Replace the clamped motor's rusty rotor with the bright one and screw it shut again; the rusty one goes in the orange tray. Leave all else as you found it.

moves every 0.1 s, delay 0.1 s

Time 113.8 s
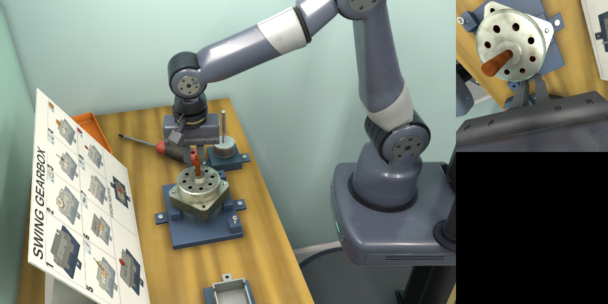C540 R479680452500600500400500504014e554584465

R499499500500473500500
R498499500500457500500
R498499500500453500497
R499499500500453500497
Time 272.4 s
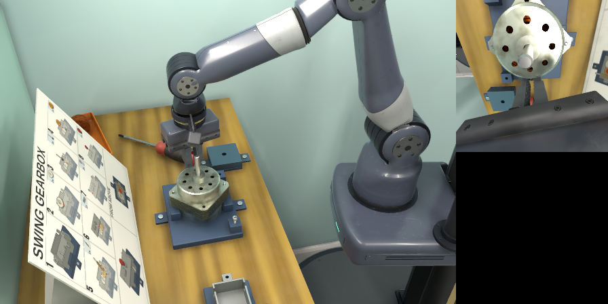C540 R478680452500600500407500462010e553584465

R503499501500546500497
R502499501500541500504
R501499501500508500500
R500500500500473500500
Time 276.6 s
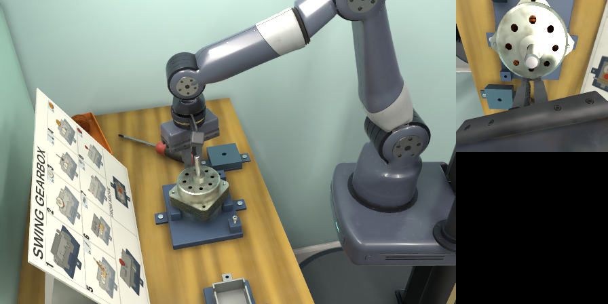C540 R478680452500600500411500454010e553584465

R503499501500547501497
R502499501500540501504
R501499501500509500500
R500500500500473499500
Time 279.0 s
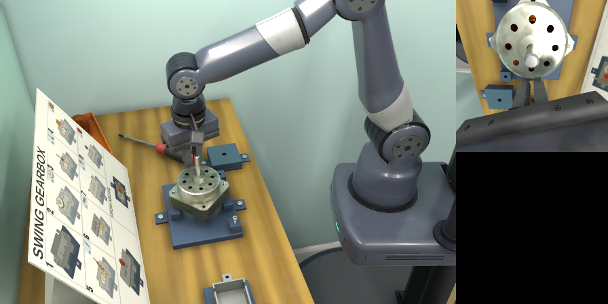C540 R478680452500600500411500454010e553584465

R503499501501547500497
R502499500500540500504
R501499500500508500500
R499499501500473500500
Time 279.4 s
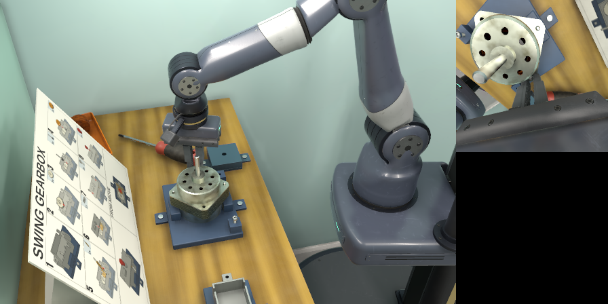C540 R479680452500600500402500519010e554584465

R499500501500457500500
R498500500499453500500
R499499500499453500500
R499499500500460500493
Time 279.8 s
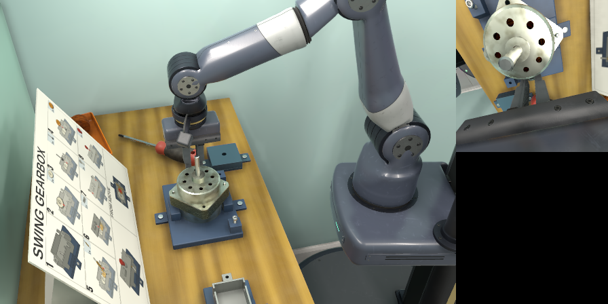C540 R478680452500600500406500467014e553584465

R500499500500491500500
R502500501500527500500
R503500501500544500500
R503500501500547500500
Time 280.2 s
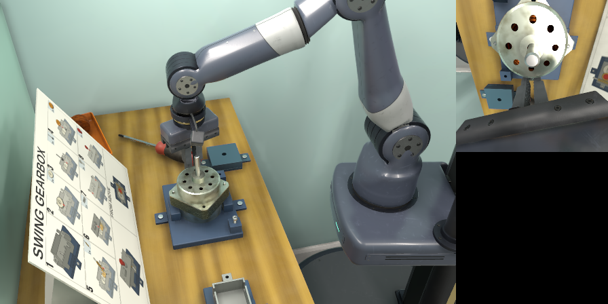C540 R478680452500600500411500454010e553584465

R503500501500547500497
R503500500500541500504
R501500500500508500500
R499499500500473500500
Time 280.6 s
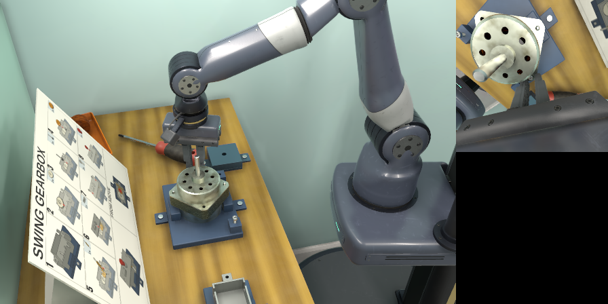C540 R479680452500600500402500519014e554584465

R498499501500457500500
R498500501500453500500
R499500500500453500500
R499499499500460500493
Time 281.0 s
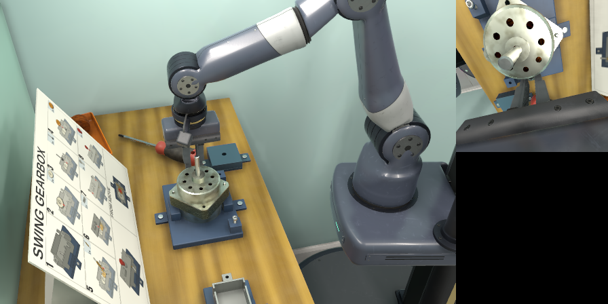C540 R478680452500600500406500466014e553584465

R500499500500492500500
R502499502500527500500
R503499502500544500500
R503499501500546500497
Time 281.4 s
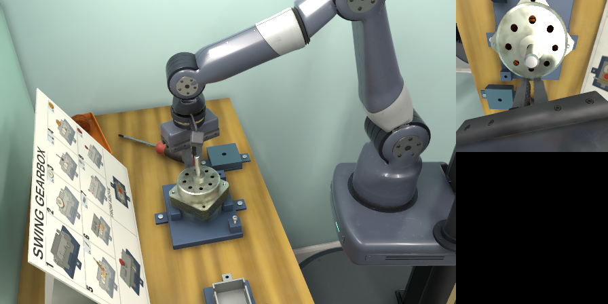C540 R478680452500600500411500455010e553584465

R503499501500547501497
R503499501500543501497
R502499501500527500500
R501499501500510500497
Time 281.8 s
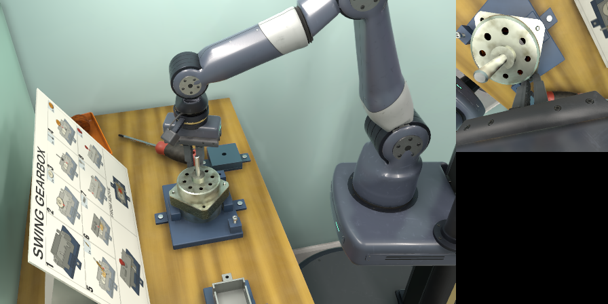C540 R479680452499600500402500520009e554583465

R500499501500502500497
R500499501500500500497
R500499501500496500504
R499499501500480500500
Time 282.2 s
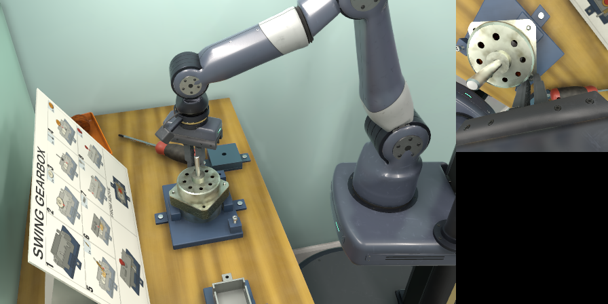C540 R479680452500600500404500529009e554583465

R498499501500463500500
R499500500500454500500
R499500500500454500500
R499500500500453499500
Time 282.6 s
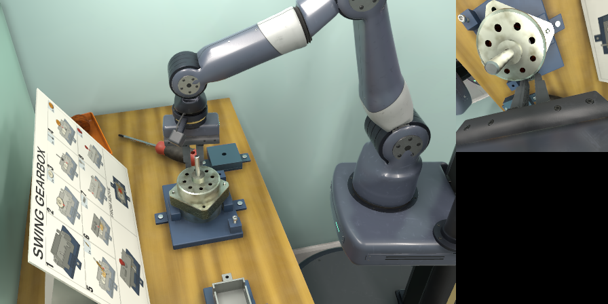C540 R478680452500600500401500484013e554584465

R499500500500460499493
R500499500500492500500
R503499501500526501500
R503499501500543501500
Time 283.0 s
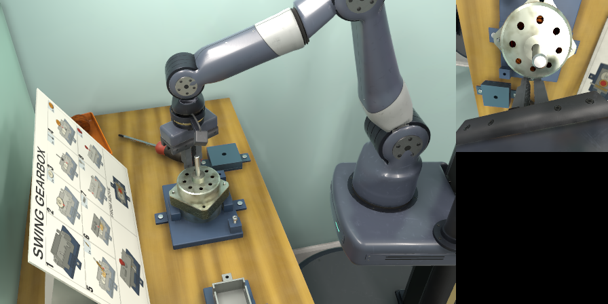C540 R478680452500600500418500442010e553584465

R503499501500546500497
R503499501500548500497
R502499500500540500510
R501499500500508500504
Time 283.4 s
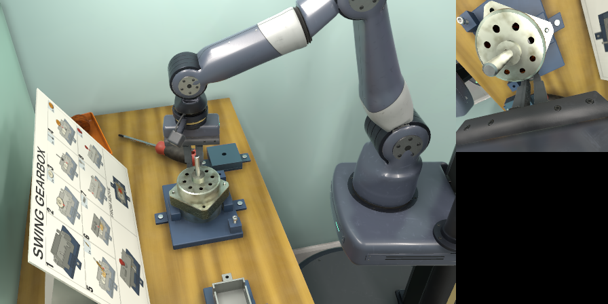C540 R479680452500600500400500504010e554584465

R499499500500473500500
R499499501500456500500
R499500501500453500500
R499500500500454500500
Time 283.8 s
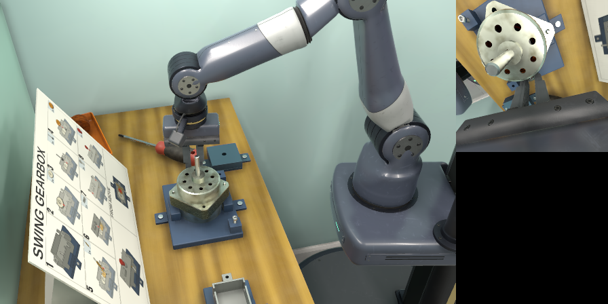C540 R479680452500600500401500484014e554584465

R499500499500461499493
R500499500500492500500
R502499501500526500500
R503499502500544500500
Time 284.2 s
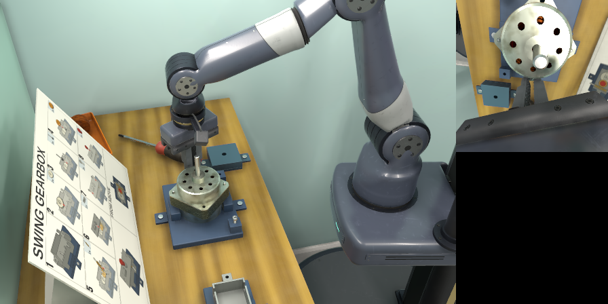C540 R478680452500600500419500442010e553584465

R503499501500546500497
R503499501500547501497
R502499500500540501504
R501499500500507500500
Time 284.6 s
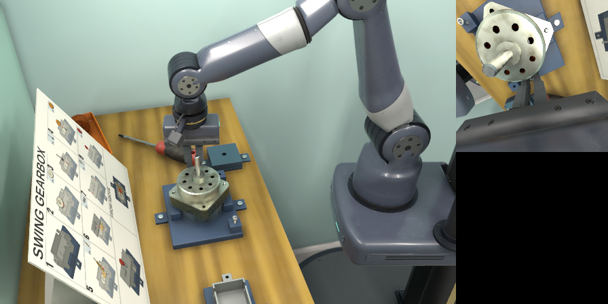C540 R479680452500600500400500505010e554584465

R499500501500473499500
R499500501500457500500
R499500500500453500500
R499499500500453500500
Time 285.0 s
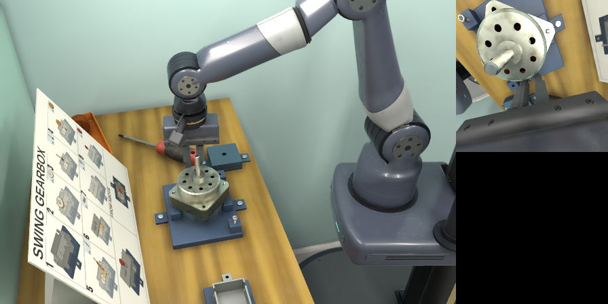C540 R478680452500600500401500484014e554584465

R499500500500459500493
R500499500500492500500
R502499501500527500500
R503499502500544500500
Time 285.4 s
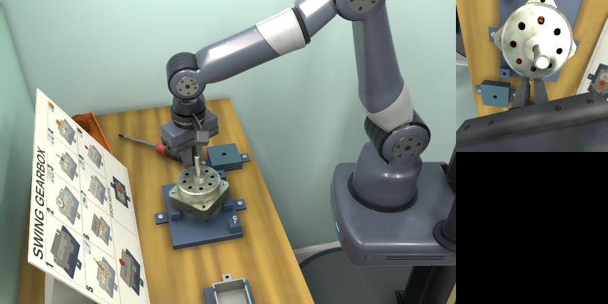C540 R478680452500600500419500441010e553584465

R503499501500546500500
R503499501500546500497
R503499500500541500504
R501499500500508500500
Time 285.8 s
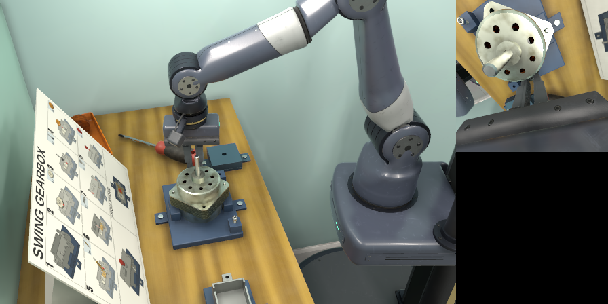C540 R479680452500600500400500505010e554584465

R499500501500473500500
R498500501500457500500
R499500500499454500500
R499500499499453500500
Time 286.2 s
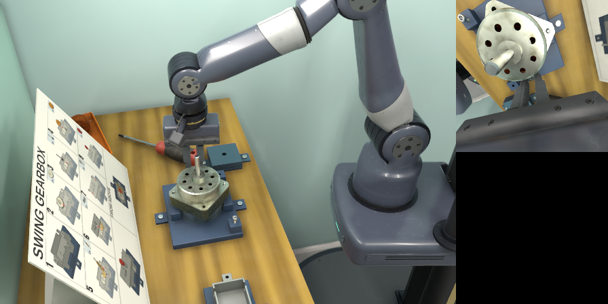C540 R478680452500600500401500484014e553584465

R499499500500460500493
R500499501500493500500
R502499501500527500500
R503500502500544500500
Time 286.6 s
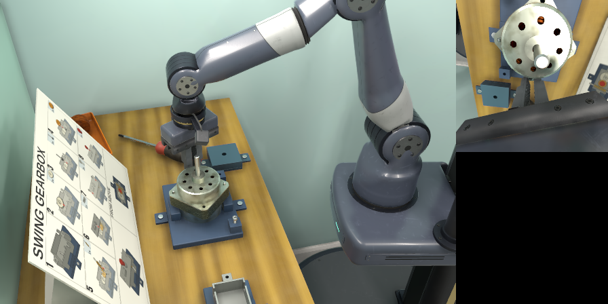C540 R478680452500600500419500442010e553584465

R503500501501547500500
R503500501501547500497
R502500501500541500504
R501500501500508500500
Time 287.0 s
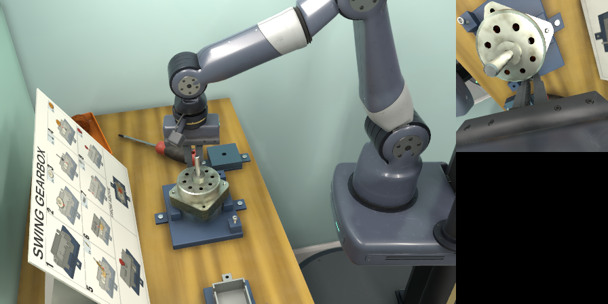C540 R479680452500600500400500504009e554584465

R499500500500473500500
R499499500500457500500
R498499500500453500500
R498500500500453500500
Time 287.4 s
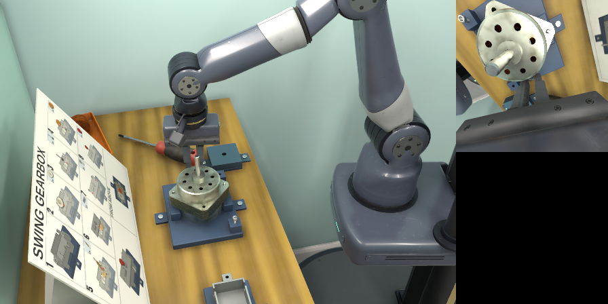C540 R479680452500600500401500484013e554584465

R499500500500460499493
R501499500500492500500
R502499501500527500500
R503499501500544500500
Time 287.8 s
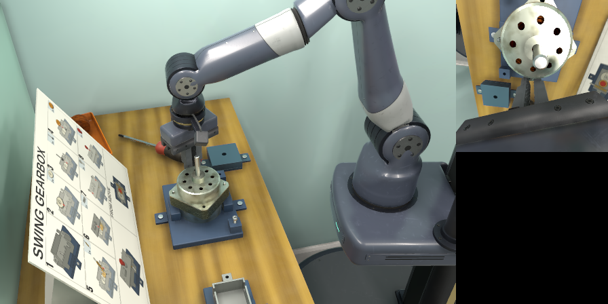C540 R478680452500600501419500442010e553584465

R503499501500547501500
R503499501500547501500
R502499500500540500510
R501499500500509500504
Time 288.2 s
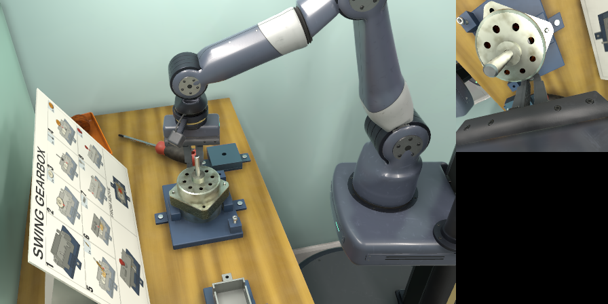C540 R479680452500600500400500504010e554584465

R500499501500474500500
R499500501499456500500
R498500500499453499500
R498500500500453499500
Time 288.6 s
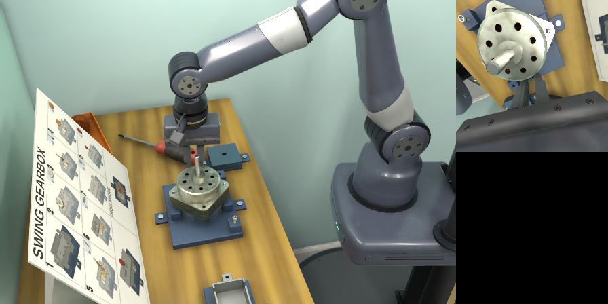C540 R479680452500600500401500484014e554584465

R499499500500460500492
R501499500500492501500
R503499501500527501500
R503499501500544500500
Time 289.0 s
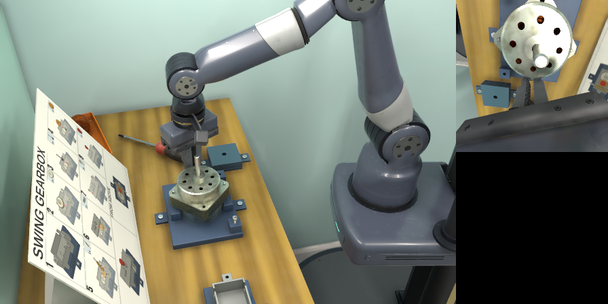C540 R478680452500600500419500442010e553584465

R503499502500547500500
R503499501500546500500
R503499500500545500500
R502499500500527500500
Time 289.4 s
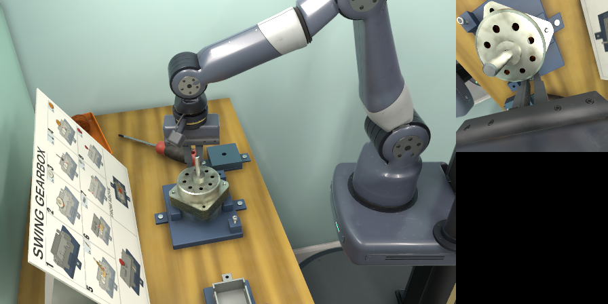C540 R479680452500600500400500505010e554584465

R501499501500510500500
R500499501
hold
R500499501500497500510
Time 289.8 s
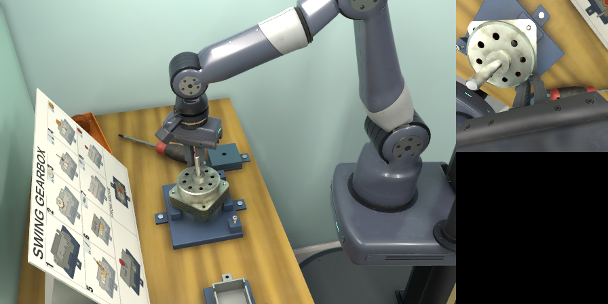C540 R479680452500600500404500529009e554583465

R499499501500481500504
R499500501500463500500
R499500500500454500500
R499499500500453500500
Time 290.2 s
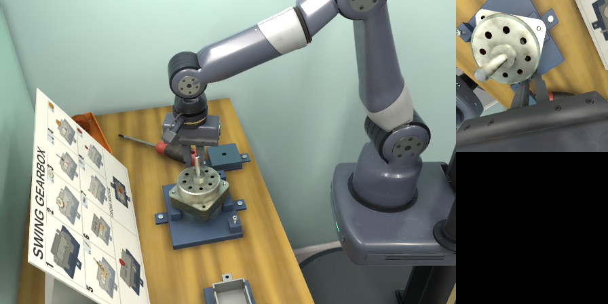C540 R479680452500600500400500501013e554584465

R499499500500454500500
R499500500499459500493
R500500500500492500500
R503500501500527500500
